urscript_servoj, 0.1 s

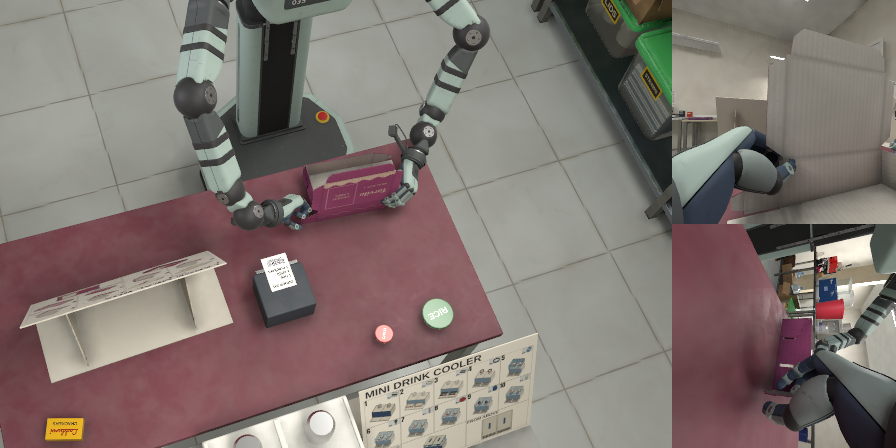R joints 83 29 38 60 -16 -56 -156, 527 -144 24, 35 45 -82, -68 72 11, 12, tips 12 22 104, 12 56 105, 5 37 62, -8 34 55. L joints 55 37 64 77 -45 -1 -55, 541 66 49, 23 -86 -46, -91 -3 -40, 0, tips 15 -42 100, 18 -51 105, 4 -47 104, -11 -44 103. Torso joints 788. Base. Camera 1336 -567 1876, -37 24 -90, 35 93 11
servoj([1.4541, 0.5147, 0.6586, 1.0444, -0.2812, -0.9750, -2.7159]) # right
rq_move(218) # right
set_thumb([0.012, 0.022, 0.104]) # right
set_index([0.012, 0.056, 0.105]) # right
set_middle([0.005, 0.037, 0.062]) # right
set_ring([-0.008, 0.034, 0.055]) # right
servoj([0.9660, 0.6487, 1.1085, 1.3503, -0.7801, -0.0232, -0.9537]) # left
rq_move(255) # left
set_thumb([0.015, -0.042, 0.100]) # left
set_index([0.018, -0.051, 0.105]) # left
set_middle([0.004, -0.047, 0.104]) # left
set_ring([-0.011, -0.044, 0.103]) # left
set_torso([0.788])
set_base([0.000, 0.000, 0.0000])

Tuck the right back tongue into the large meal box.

servoj([1.4267, 0.5356, 0.6794, 1.0352, -0.3289, -0.9677, -2.6426]) # right
rq_move(237) # right
set_thumb([0.012, 0.025, 0.104]) # right
set_index([0.012, 0.051, 0.105]) # right
set_middle([0.005, 0.036, 0.061]) # right
set_ring([-0.008, 0.034, 0.056]) # right
servoj([0.9620, 0.6454, 1.1074, 1.3425, -0.7760, -0.0230, -0.9533]) # left
set_thumb([0.008, -0.057, 0.091]) # left
set_index([0.017, -0.032, 0.097]) # left
set_middle([0.004, -0.038, 0.099]) # left
set_ring([-0.010, -0.044, 0.103]) # left
set_base([0.000, 0.000, 0.0003])
